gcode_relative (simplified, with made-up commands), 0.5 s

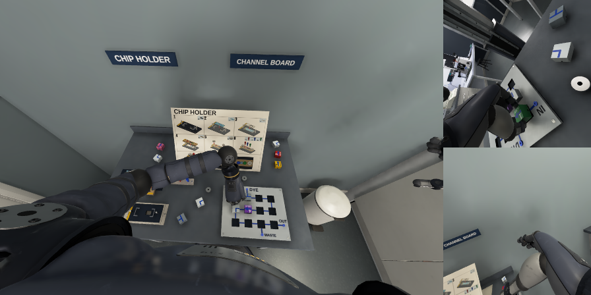R 378 -392 411, 51 72 -47, 86 -47 22, 96, tips 15 -12 123, 21 106 124, 4 106 125, -13 107 122, -28 104 102. L 341 -5 36, 17 -32 -93, 98 13 14, 14, tips 15 -26 124, 15 -65 125, 7 -44 63, -10 -42 56, -22 -42 51. Base. Head 12 54. Camera 121 15 698, 57 12 -81, 21 -98 0

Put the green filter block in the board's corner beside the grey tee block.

T2 G91 G1 X3.1 Y3.9 Z-7.0 A-6.8 B5.3 C-0.3 S0.0
T2 M100 (thumb) -0.2 1.7 0.9
T2 M100 (index) -0.7 -1.7 0.9
T2 M100 (middle) 0.0 -1.0 -0.3
